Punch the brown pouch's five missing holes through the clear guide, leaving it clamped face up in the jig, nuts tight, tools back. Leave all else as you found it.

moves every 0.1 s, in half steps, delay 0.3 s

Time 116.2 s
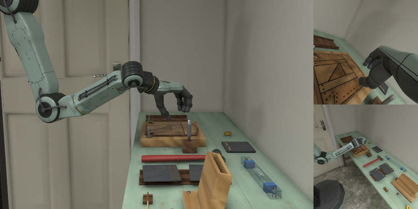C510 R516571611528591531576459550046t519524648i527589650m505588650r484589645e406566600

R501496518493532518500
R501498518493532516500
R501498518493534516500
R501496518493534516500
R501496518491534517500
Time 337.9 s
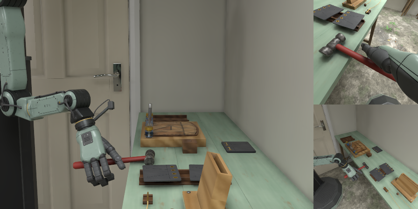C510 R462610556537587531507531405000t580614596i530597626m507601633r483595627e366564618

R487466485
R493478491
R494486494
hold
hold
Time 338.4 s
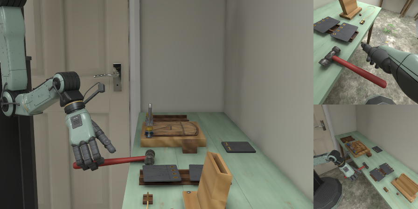C510 R456596550537587531507531405000t579615596i530597626m507601633r483595627e368564617

hold
Rt502497501i500500502
Rt513475516i500506513m500503504r500494498
Rt507438539i501522521m500509509r501476489
Rt475406549i501525518m501516513r502461471
Rt433400535i501518508m502516511r503464460
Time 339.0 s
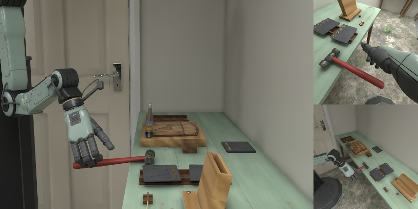C510 R455594549537587531507531405000t580614596i530597626m507601633r483595627e368564616

Rt440433515i500503503r503479467
Rt460467499m501508503r502493483
Rt486487496i500500501r501498494
Rt493495498r500499497
Rt497502500i500499500m500499500
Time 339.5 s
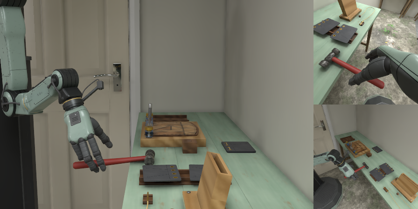C510 R455594549537587531507531405096t546508651i531625649m508620648r485552591e368564616

R509496509498494500500t498509501i500494500m500494500r500500499
R521490519496488502500t499512501i500493500m500491500
R536480532492478503500t499512500i500491499m500490500
R549474547490468505500t500511500i500491499m500490500
R560468566488460507500t500510500i500490500m500489500
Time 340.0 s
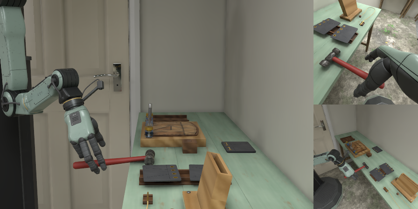C510 R456594550537588532509531405112t520492648i531620651m508624650r487548579e368564616

R567460581484454507500t500510500i500490500m500489500
R566458589484452505500t500511500i500490500m500489500
R562458594484450505500t500511500i500490500m500489500
R556458598484450503500t500510500i500489500m500489500
R549456601484452503500t500509500i500489500m500489500
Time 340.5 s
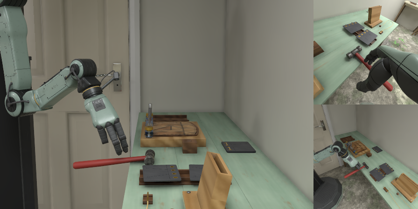C510 R467587563523592531533522408081t520508649i531606650m508608650r487548579e374563614

R543456605484452503500t500508500i500489500m500489500
R537458607484452501500t500508500i500490500m500489500
R531458608486454501500t500507500i500495500m500495500
R525456610486454501500t500502500i500496500m500495500
R517460605486458499500t500499500i500499500m500499500
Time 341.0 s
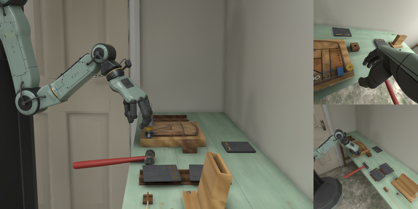C510 R482576590506598521571510430048t519523649i531589650m508591650r487548579e384562615

R510464597486462499500t501505499i500496499m500496499r500500499
R505470576490470499500t500501500i500499500m500499500r500500501
R502480554494478500500t500503500i500498500m500498500r499500500
R500488532496486500500t499498501i500501501m500501501r500500501
R499492520500492500500t499500500i500501500
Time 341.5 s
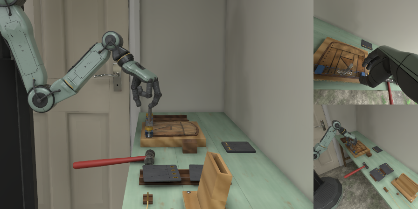C510 R489563621500600504595501468032t520530648i531581650m508581650r487548579e392560621

R499496510500496500500
hold
hold
R506510504
R511520509t500501500i500499500m500499499
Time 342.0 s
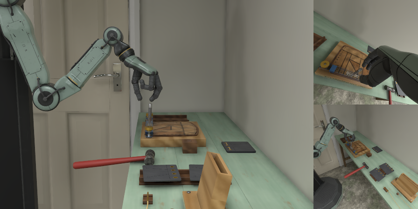C510 R489560630500600499598500481030t519532649i531580650m508581650r487548580e394559624

R511532511t501503500m500497499r500500499
R509542509t500501500m500498500
R504556506t500503500i500496500m500496500
R500562502t500502500i500499500m500499500
R498546500t501506499i500497499m500498499r500500498
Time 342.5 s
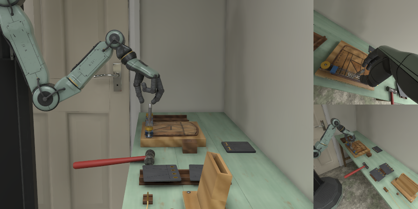C510 R491564632500600500598500481028t519533648i531580650m508580649r487548580e393559624

R498528500t500501500i500498500m500499500r500500501
R500518502i500499500r500500501
R500516502t500503499i500498500m500498500r500500499
R500514500t500498500i500501500m500501500r500500501
R498512500t500502500i500499500m500499500r499500500
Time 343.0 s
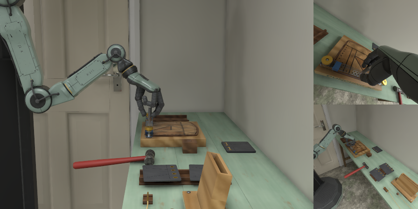C510 R491577633500600500598500481020t520538648i531576649m508576649r487548578e387561623

R498508500t500498501i500500501m500500501r500500501
R500502500t500501500i500499500m500499500
Rt500499500
Rt500501500i500498500m500498500
Rt500503500i500496500m500496500
